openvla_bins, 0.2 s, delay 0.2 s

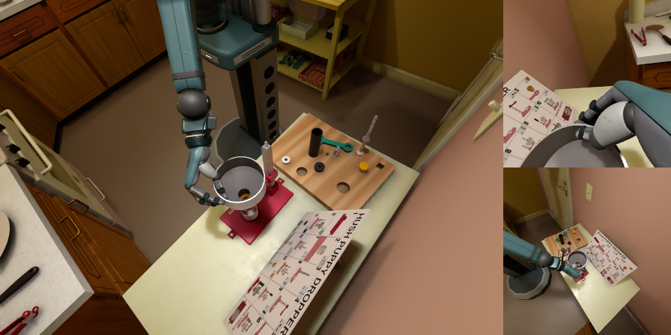R -75 77 605, 67 72 19, -71 70 -12, 0, tips 14 40 124, 23 49 125, 6 52 125. Base. Camera 788, -11 -52 -85

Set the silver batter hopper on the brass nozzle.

128 129 129 128 128 128 0 128 128 128 128 128 128 128 128 128 128 128 128
